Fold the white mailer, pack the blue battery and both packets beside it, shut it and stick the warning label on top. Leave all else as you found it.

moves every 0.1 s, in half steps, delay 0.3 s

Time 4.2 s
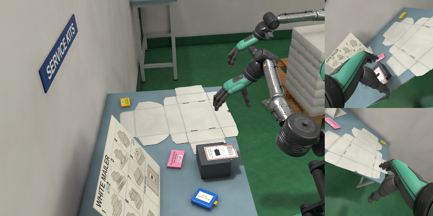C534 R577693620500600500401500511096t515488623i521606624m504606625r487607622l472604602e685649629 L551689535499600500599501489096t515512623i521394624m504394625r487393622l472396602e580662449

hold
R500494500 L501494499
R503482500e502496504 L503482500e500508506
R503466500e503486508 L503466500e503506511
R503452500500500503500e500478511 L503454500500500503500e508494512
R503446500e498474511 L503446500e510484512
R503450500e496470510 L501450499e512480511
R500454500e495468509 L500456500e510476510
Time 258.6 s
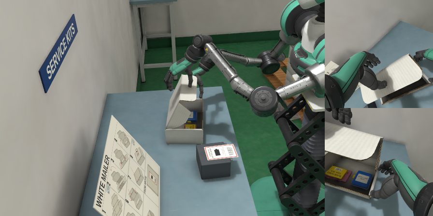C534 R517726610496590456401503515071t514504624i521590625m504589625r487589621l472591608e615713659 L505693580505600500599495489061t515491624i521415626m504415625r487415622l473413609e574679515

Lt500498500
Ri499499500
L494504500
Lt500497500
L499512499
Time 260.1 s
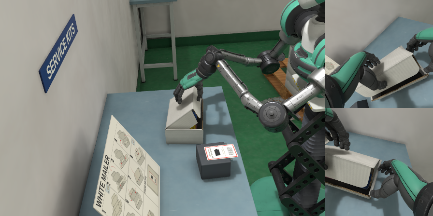C534 R517726610497590456401504515070t515505625i521590625m504589625r487589621l472591608e615713659 L512709579494600501599506489062t515492624i521415626m504415625r487415622l473413609e582690507

Lt500494500
hold
Rt499505500i498497500 L493512499500500503500
L494520500500500508500t500494500
L499526499502500513500
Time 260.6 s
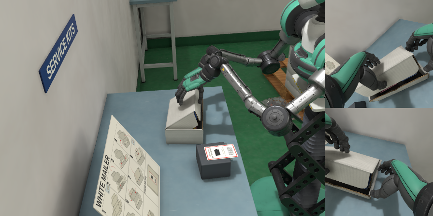C534 R517726610496590457401503515070t515504624i521590626m504589625r487589621l472591608e615713659 L513710579491600501599509489062t515492624i521415626m504415625r487415622l473413609e583691506

L504526498502500515500t500493500
Ri498497500 L507526498502498518500
L507524498502498518500
L507522498502500513500
L508522497e511504485
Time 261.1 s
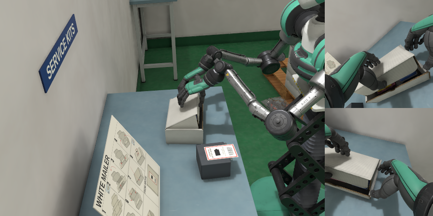C534 R517726610496590457401503515070t515504624i521590626m504589625r487589621l472591608e615713659 L514715579480598502597520489060t515490624i521415626m504415625r487415622l473413609e588695503

L504516498i500501499m500501500
Li500503499m500503500
L497508500i501500500m500501500r500503500l500502500
Ri498496499 L496508499499500499500t501492500i500501501m500502500
L496506499i500502501r500502500
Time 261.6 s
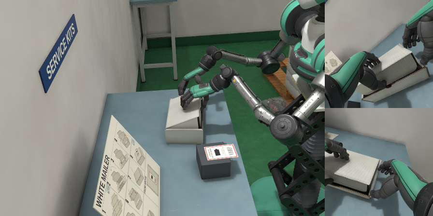C534 R517726610496590457401503515070t515504624i521590625m504589625r487589621l472591608e615713659 L516718579474596503596527490062t515490624i521413625m504413625r487415622l473413609e591697500

Li500503500
L501506499t500497500i500501500m500501500
Ri499497501 L513508498500500500500t500501500i500499500m500499500r500499500
L521512498501500499500t500502500i500499500l500498500
L524512498501500496500t500503500i500499500m500499500r500498500
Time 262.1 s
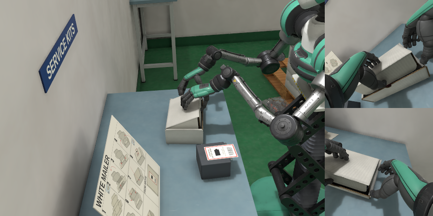C534 R517726610497590457401504515070t515504624i520589624m504589625r487589621l472591608e615713659 L517718579473596503596527489062t515489625i521413625m504412625r487417622l473415609e591697500

Ri500498501 L524514498500500492500t500504500i500499500m500499500r500498500l500497500
L521514498497500489500t500505500i500497500m500498500r500496500l501499500
Rt498506501 L517516497497500486500t500507500i500497500m500497500r500493500l501496499
Rt497507501i500499501 L514520497498500485500t500505500i500498500r500495500l500496499
L508524497499500486500
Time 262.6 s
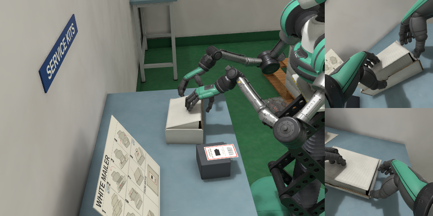C534 R517726611496590457401503515070t516504624i521588625m504589625r487589621l472591608e615713659 L523720578476597502597524489071t515493625i521408625m504406625r487413622l473412609e593699498

L504526498500500489500l499497499
L500520500m500503501
Ri499500500 Li500501500m500504501
Rt496506500 Lm500505501
Li500503500m500506500
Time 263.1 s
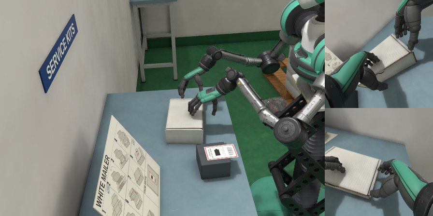C534 R517726611496590457401503515069t516504625i521588626m504589625r487589621l472591608e615713659 L527725578486599501598514489079t515498625i521405625m504402625r487408622l472407608e594700499

Rt496503500i500503500m500503501r500503500l500502499 Li500502500m500506500
R500516494t496502500i500504500l500503499 L496494499m500506500
R500502494i500505500m500502500 L496480499
R498488496t496500499 L494466500m500502500
R498474496t499498499i500504499 L497464500
R500474497t502496500i500501500 L500474500
R503486500t503496500i500499500
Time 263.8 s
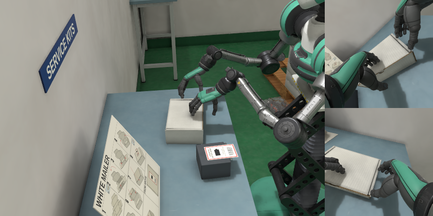C534 R517726610497590457401504515070t513506625i520590626m504592626r487592621l472594607e615713659 L527724578486599502598514489075t515498625i521408625m504408625r487408622l472407608e594699499

L500496500
R499500501
hold
hold
hold
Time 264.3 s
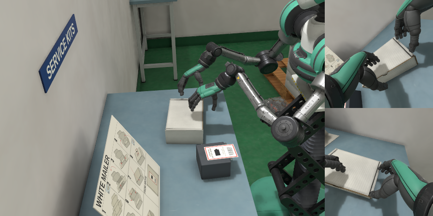C534 R517722610498590457401505515075t514502624i521593626m504592625r487592621l472594607e613712659 L526718578486599502598514489075t515498625i521408625m504409625r487408622l472407608e592698499

L503500500
hold
L503500500
hold
hold
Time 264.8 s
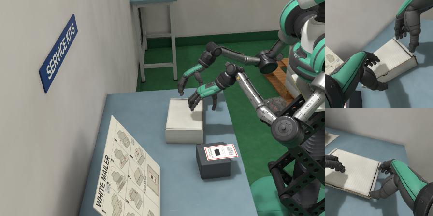C534 R517722610498590457401505515076t514502624i521593626m504592625r487592621l472594607e613712659 L526718578486599502598514489075t515498625i521408625m504409625r487408622l472407608e592698499

R497498503506480505500t501504500i500497500m500496500r500495500l500497501 L534500469500498508500t500497500i500504500m500504500r500504500l500508502e524500459
R493496507512460511500t501505500i500496500m500495500r500494500l500496502 L567502440501494517500t500492500i500510500m500510500r500509500l500514502e554502422
R493494507513452512500t500505500m500495500 L584504425501494523500t500489500i500512500m500512500r500512500l501515501
R493496507513452512500t500505500i500496500m500495500r500495500l500494501 L582504423501494523500t500489500i500512500m500512500r500512500l500511500
R492496509513454512500t500505500i500496500m500495500r500495500l500495500 L576506424501494520500t500490500i500511500m500511500r500511500l500503500
R492496509513454512500t500505500i500496500m500495500r500495500l500498500 L569510422501492520500t500490500i500505500m500505500r500505500l500503500
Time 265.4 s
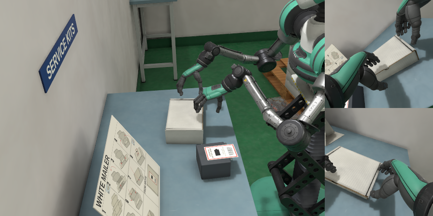C534 R516721611501593462400499497069t515505624i521589626m504588625r487588621l472592608e611709664 L535719570478598501597522492064t515493625i521415625m504415625r487414622l472417610e602698486

R492496509513452512500t500505500i501496500m500495500r500495500l499502499 L551526422499492521500t500497500i500505500m500504500r500504500
R492496509513452512500t500504500i501496500m500495500r500495500l499503498 L532540418499494521500t500497500e571442429
R493496507513452512500t500504500i500496500m500495500r500495500l499503498 L529546410499494521500t500498499e565426432
R493496507513452512500t500504500i500495500m500495500r500495500l499503498 L535540401501494520500t501489498i500505499m500503499
R495496509513454512500t500504500i500495500m500495500r500495500l499508498 L544528396501494520500t500499500i500499500m500501500
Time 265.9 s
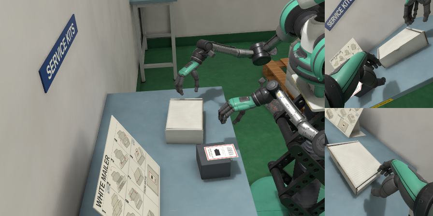C534 R514721614504596474410492458056t515511624i521584626m504581625r488581621l473583611e607704668 L551721551460592500592540497039t515480625i521426625m504426625r487426622l472425609e620692468

R495498509512456511500t500504500i500495500m500495500r500495500 L550516396499494521500i500499500
R497498506507472507500t500504500i500494500m500495500r500495500 L553506399499492521500m500499501
Rt500504500i500494500m500495500r500496500 L549498409501492520500m500499500
Rt500504500i500494500m500495500r500496500 L529496445502496513500
Rt500504500i500494500m500495500r500496500 L509498481
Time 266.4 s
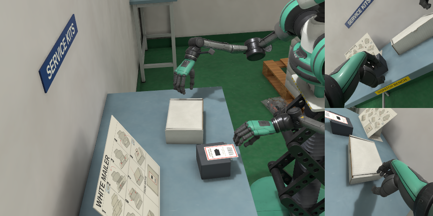C534 R512720617502599487439491421042t515518624i521576626m504573625r488573621l472589609e599698669 L562730522442581497581558502034t515477624i521429625m504429625r487427622l472426609e637663452

R499500501t500504500i500494500m500495500r500496500
Rt500504500i500494500m500495500r500496500
Rt500504500i500494500m500495500r500496500
Rt500504500i500494500m500495500r500496500
Rt500504500i500494500m500495500r500496500
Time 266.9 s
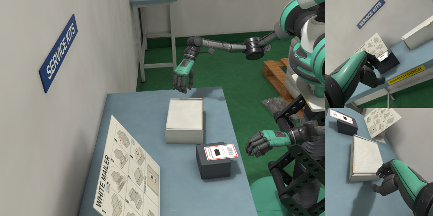C534 R512720617502599487440491420027t515524624i521567626m504565625r488566621l472590609e599698670 L567729513436577497577564505035t515478624i521428625m504428625r487427622l472426609e638657451

R500498500t500504500i500494500m500495500r500496500 L500498500
R500486500t500504500i500494500m500495500r500496500e500488497 L500488500e503490500
R500470500t500504500i500493500m500495500r500496500e500470497 L500470500499500501500e506474500
R500454500t500504500i500493500m500495500r500495500e501454499 L500454500e507460501
R503448500t499504500m500495500r500495500e500448500 L500448500e506452500
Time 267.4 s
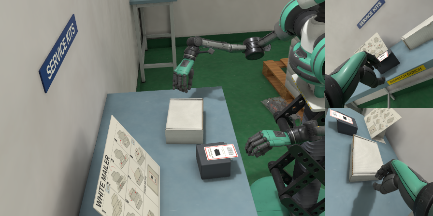C534 R512720617502599487440491420013t515529624i521558626m504557626r488560621l472590609e599697669 L567729513436577497577564505035t515478624i521428625m504428625r487427622l472426609e638656451

R501448499t499504500r500495500e501450499 L500450500e506452500
R500456500t500504500r500496500e501452499 L500456500e506458500
R500464500t500504500r500497500e503454497 L500460500e507462501
R500468500t500505500e504456496 L501468501e507468501
R500480500t500505500e504464496 L501480501e507480501
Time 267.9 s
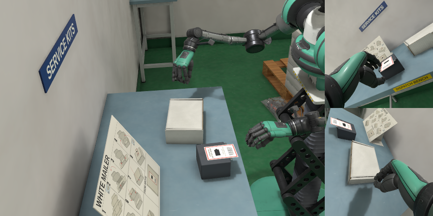C534 R512707617501599487440491420000t515535624i521549625m504550626r488553622l472590609e599684669 L567716513435576496576565505035t515478624i521428625m504428625r487427622l472426609e640644451

R500496500t500506500 Le503492500
Rt501505498i500499499m500499499
Rt501504498
hold
Rt501505499
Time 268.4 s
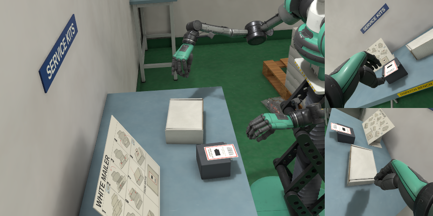C534 R512702617502599487440491420000t515540625i521550626m504550626r488551622l472590609e600677668 L567711513435576496576565505035t515478624i521428625m504428625r487427622l472426609e641640451

L501498499
Rt501506498 L487498499
Rt501504499 L457498499500500497500
Ri500501500 L448498501
Rt501504498 L469498501
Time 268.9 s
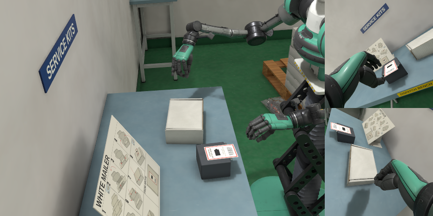C534 R512702617502599487440491420000t514539625i521548625m504549625r488551622l472590609e600677668 L567711513435576496576565505035t515478624i521428625m504428625r487427622l472426609e641639451

Rt501504498 L492498500
hold
Rt501505499
hold
L500502500500498503500t500499500i500501500m500501500r500501500l500501500
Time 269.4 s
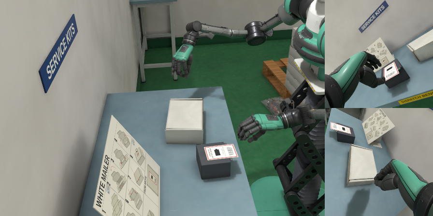C534 R512702617502599488440491420000t514539624i521548625m504549625r488551622l472590609e600677668 L559711513437577496577564505035t515478624i521428625m504428625r487427622l472426609e639642452

L500516503498498514500t501495499e512542508
L503534506497498527500t500499500r500501500
L506546505498498534500
L505544507498498534500
L499540507498498528500
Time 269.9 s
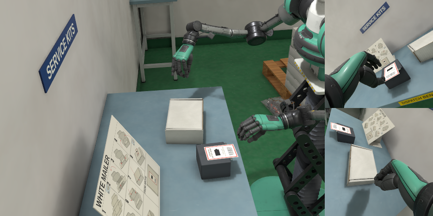C534 R512702617502599487440491420000t514539625i521548625m504549625r488551622l472590609e600677668 L559713513431573495572569505032t515476624i521429625m504429625r487428622l472426609e642650453

L489536506498498523500
Rt500504498 L479528502499500516500
Ri501502500 L473518500
L473512497
L476508497500498500500
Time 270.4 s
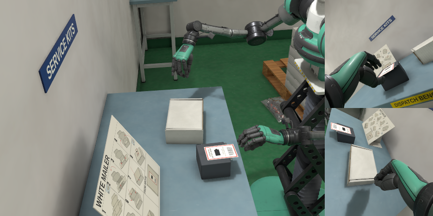C534 R512701617502599488440491420000t514539625i521548625m504549625r488551622l472590609e600677668 L557723514415552492552585504033t515477624i521429625m504429625r487428622l472427609e644668461

Ri500502500 L483504498
Ri500502500 L493500499500500500500
Ri500502500 L500498500
Rt501504499
hold
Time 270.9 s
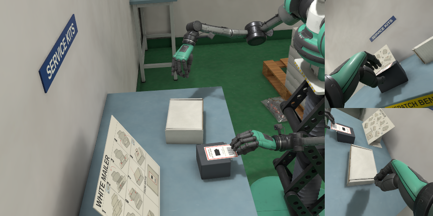C534 R512701617502599488440491420000t514539624i521548625m504549625r488551622l472590609e600677668 L551725514414550492550586505033t515477624i521429625m504429625r487428622l472427609e642671463

hold
Lt500495500i500504500m500505500r500505500l500505500
L500500500
Lt500495500i500504500m500505500r500505500l500505500
Lt500495500i500504500m500505500r500505500l500505500
Lt500496500i500504500m500505500r500505500l500505500
Lt500496500i500504500m500505500r500505500l500506500
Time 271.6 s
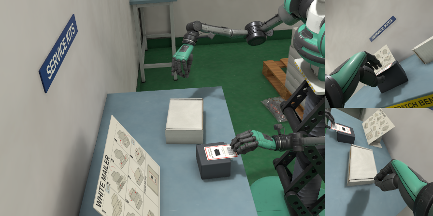C534 R512701617502599488440491420000t514539624i521548625m504549625r488551622l472590609e600677668 L551725514414550492550586504025t515473624i521433625m504433625r487433622l472431609e643670463

Lt500496500i500504500m500505500r500505500l500506500
Lt500496500i500504500m500505500r500505500l500506500
Lt500495500i500505500m500505500r500505500l500506500
Lt500495500i500505500m500505500r500505500l500506500
Lt500495500i500505500m500505500r500505500l501505500
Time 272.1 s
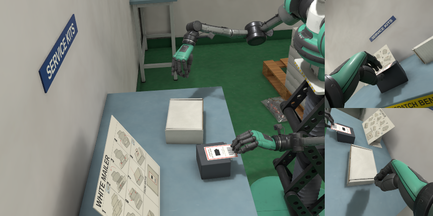C534 R512701617502599488440491420000t514539624i521548625m504549625r488551622l472590609e600677668 L551725514414550492550586505013t515467624i521439625m504441625r487440622l472439609e642670463

Lt500495500i500505500m500505500r500505500
Lt500495500i500505500
Lt500497499i500502500m500501499r500504500l500502500
Lt501490496i500503498m500503498l500503500
Lt501484493i499506497m500505497
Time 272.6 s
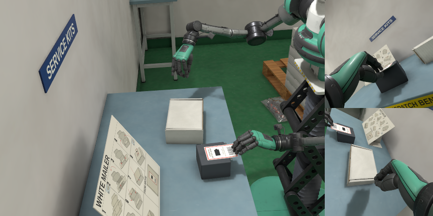C534 R512701617502599488440491420000t514539624i521548625m504549625r488551622l472590609e600677668 L551725514414550492550586505001t515462625i521446626m504447626r487448622l473447610e643670463

Lt502481492i499507496r501503498
Lt502482493i499506497m501506497r501504498
hold
Lr501503499
Li500505498
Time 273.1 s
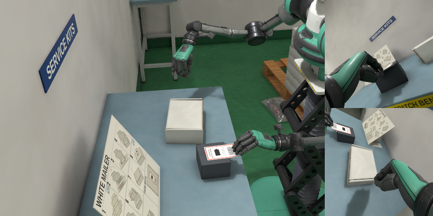C534 R512701617502599487440491420000t514539624i521548625m504549625r488551622l472590609e600677668 L551725514414550492550586504000t515460624i520448624m504447625r487449622l473450610e642670463

hold
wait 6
L501494501
L507478501
L517458502501500499500
L528442502501500496500
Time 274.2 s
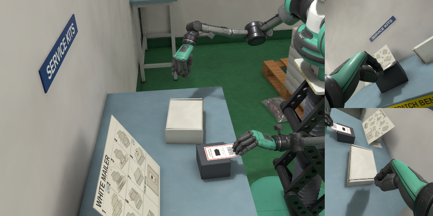C534 R512701617502599488440491420000t514539624i521548625m504549625r488551622l472590609e600677668 L551725514414550492550586504000t515460624i520448624m504447625r488449622l473450610e643670463

L533434503500500494500t501486495i500508498
L530428503500500494500
L527424503500500494500
L524422503501500496500
L520436502501500496500
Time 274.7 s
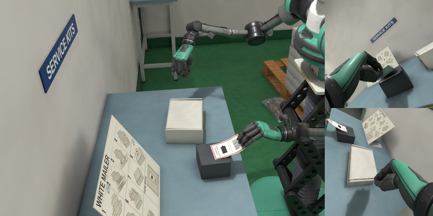C534 R512701617502599487440491420000t514539624i521548625m504549625r488551622l472590609e600677668 L557712514416553492553585505000t516458624i521446625m504448625r488452621l473450610e643658456

L510466501
hold
hold
L469502537500504503500
L439504574500508503500
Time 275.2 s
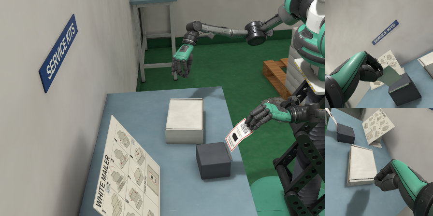C534 R512701617502599487440491420000t514539624i521548625m504549625r488551622l472590609e600677668 L562698515418557493557582505000t516458624i521447625m504448625r488452621l473450610e642646452

L427502593500508500500t500487495i499508496e482612546
L426502595500508500500e469604553
L426502595501510501500e463596564
L427504593500510503500e457584570
L427502593499510501500e450574574
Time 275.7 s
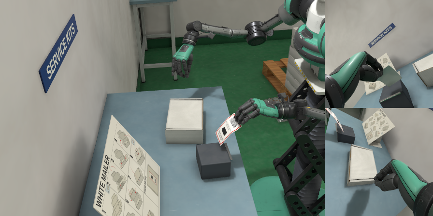C534 R512701617502599488440491420000t514539624i521548625m504549625r488551622l472590609e600677668 L550698530417556496556583503000t516458624i521447625m504448625r488452621l473450610e639667461

L428504595500510500500e445562577
L428504595501510501500e441552579
L427502593501510501500e439540580
L427504593500510500500e438530582
L430504593500510500500e439520583
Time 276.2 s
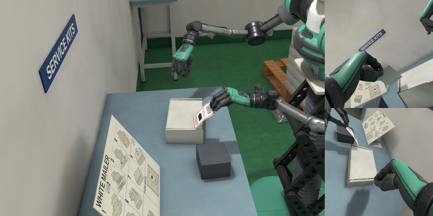C534 R512701617502599488440491420000t514539624i521548625m504549625r488551622l472590609e600677668 L531699555416555503555584498000t516458624i521447625m504448625r488452621l473450610e626686481

L441508584500508500500e448512577
L456516571500508500500e460508564
L487530543e484508537
L516544518500502497500e506508514
L531552502500502494500
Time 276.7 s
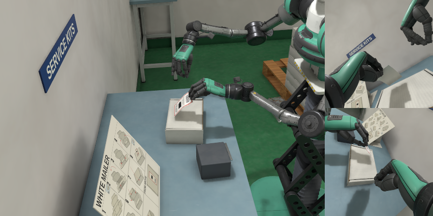C534 R512701617502599488440491420000t514539624i521548625m504549625r488551622l472590609e600677668 L513701578416554509554584494000t516458624i521447625m504448625r488452621l473450610e611691501

R501500493501496501500 L534550499500502494500
R492512465503484503500 L531548496498500493500
R479522434506470505500 L525546496498500493500
R473526418507462507500 L518542495500500494500
R473526415506462508500 L514536497500500494500
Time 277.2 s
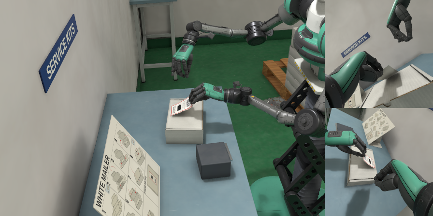C534 R512702616501599488441491420000t514539624i521548625m504549625r488551622l472590609e599677668 L517711582418557511556582493000t516458624i521447625m504448625r488452621l473450610e614693502

R479528423505470507500 L508522500
R483530433503480506500 L503508500
R488534442
R492532449
R496522469500500500500
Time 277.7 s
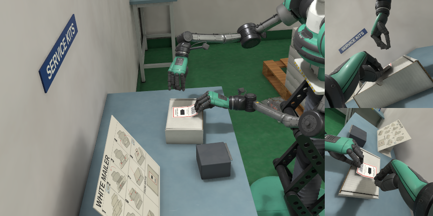C534 R505709595499600493470493405000t514539624i521548625m504549625r488551622l472590609e587673650 L521721581421561510560580492000t516458624i521447625m505448625r488451621l473450610e618695502

Lt499487494m500504498r500502499
hold
hold
hold
hold
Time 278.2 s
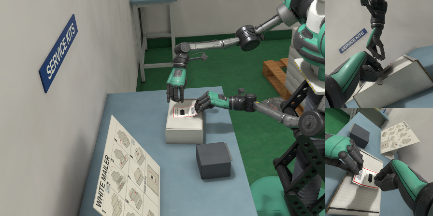C534 R504715586498600494472494404000t514539624i521548625m504549625r488551622l472590609e585672645 L521721581421561510560579492000t516459624i521447625m504448625r488451621l473450610e618695502

R500498500
hold
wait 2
R500512494 Lt499486495m500503499r500503499
R498524487 L500500500500498500500
R498532482i500501500
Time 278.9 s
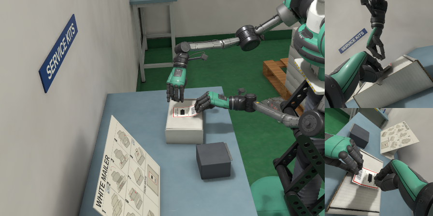C534 R504715587498600494472493404000t514539624i521549625m504549625r488551622l472590609e585672645 L521721581421561510560579492000t516459624i521447625m504449625r488452621l473450610e618695502

R498530482
R498528487 Lr501503498
R498524493
R500524497
R500522500500498500500
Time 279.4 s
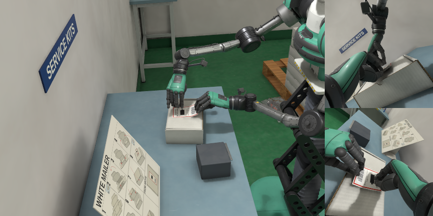C534 R503722583498600494472494404000t514539624i521548625m504549625r488551622l472590609e585673641 L521721581421561509560580493000t515459624i521447625m504448625r487452621l473450610e618695503

R500514500
R501510501500500500500t501508497i500499499m500499499 Li500506498r500501499
Rt502522490i499492495m500495497l501499500
R500510500t506536479i498483490m501491495l501498501
Rt507539476i497477487m501488494r500496500 Lt499489496i499504498m500503499
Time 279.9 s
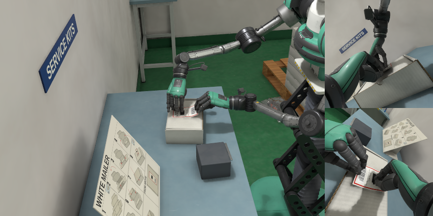C534 R503725583498600494473493404000t514540624i521548625m504549625r488551622l472590609e585673640 L521721581421561509560580493000t515459624i521448624m504448625r488453620l473450610e618695503

Rt507535478i498481489m501490494r499500500l500498501 Lt500496499i500501500m500501500r500501500
Rt507535478i498479488r500501500 Lt500501500i500499500m500499500r500501500l500499500
Rr500502500l500499500 Li500498500m500498500r500500499l500498500
Rm503490495l501500500 Lt500501500i500497500m500497500r500499499l500497500
Rt509533478i498478488m503490495 Lt500501499i500497500m500497500r500497500l500497500
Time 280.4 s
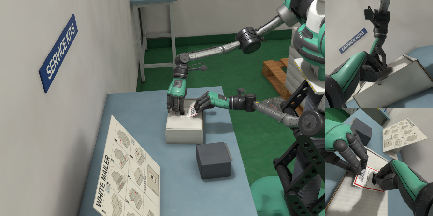C534 R503726583498600493473493404000t512548621i521548624m502548624r487549621l472588610e585673640 L521721581421561509560580493000t515461625i521448625m504448625r487451621l473450609e618695503

Lt500505499i500494500m500493500r500492501l500495500
Rt508530481i498481490m502491496 Lt500513499i500488500m500488500r500489500l500487500
Rt506523487i499485493m502493497l500501500 L501498499t499520499i500484501m500485500r500485501l500484500
Rt504515492i500490496m502496499l500502499 Lt499519499i500488501m500488500r501489501
R501506501t503507496i501494498m502498500 Lt499517499r500488501l500491500
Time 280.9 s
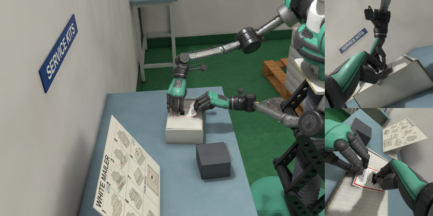C534 R503726583498600493473493404000t512549621i521548624m502549624r488550621l472588610e585673640 L521722581421561509560579493007t516465624i521443624m504442625r487446621l473445609e618695503

Rt501499499i502498500m501500501 Lt499515500l500494500
Rt499493501i499503501m500501501l500503499 Lt499514501
Lt499514502
L503508500t499514502
Rm500502501 L506506500t499514502
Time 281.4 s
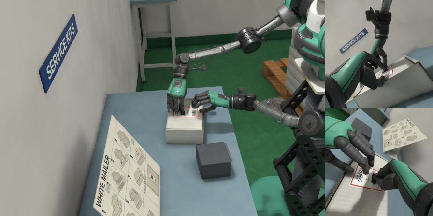C534 R503725583498600493473493404000t514545621i524549625m503549624r488550621l472587610e585673640 L521720581421560509560580493033t516476622i521429625m504428625r487428621l473426610e618695503

L510504498t499514502
L514504497t499513502
Rt500497500m499502501 L518504498t499512502
L525504496
L530502495
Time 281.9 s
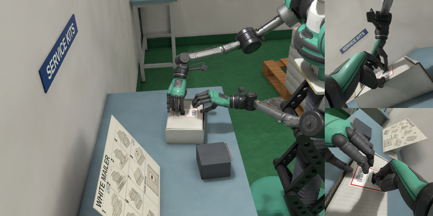C534 R503725583498600493473493404000t514544621i523550625m503549624r488551622l472588610e585673640 L522719581421560509560580493037t515480624i521429625m504428625r487428621l473426610e618695502

L532498497t500512501
L532492492t500511501
R500508503i500501500 L518478463e510486457
R503510503 L499462431500500497500t500507500e506470432
R517512499t499500501i499500500m500502501 L480462413500504492500t500498500e503458418
